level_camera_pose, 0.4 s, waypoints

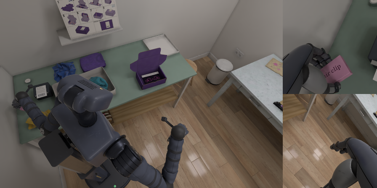R 271 958 303, -12 99 -12, 71 17 69, 96, tips 15 -16 122, 21 106 124, 4 110 124, -12 109 120, -28 107 100. L -844 1130 566, 0 100 0, 98 0 -22, 45, tips 16 -15 124, 21 -75 125, 4 -75 125, -13 -74 121, -27 -71 109. Base. Camera 2001, 5 85 53, 100 -6 0
R568740326488599488571517569096t500500500i500500500m500500500r500500500l500500500 L289783392500600500598500478045t500500500i500500500m500500500r500500500l500500500 B500500500

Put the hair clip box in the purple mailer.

R568740326488599488571517568096i501504498 L299766398500600500595500468030t499487498i500505499m500504499r500501500
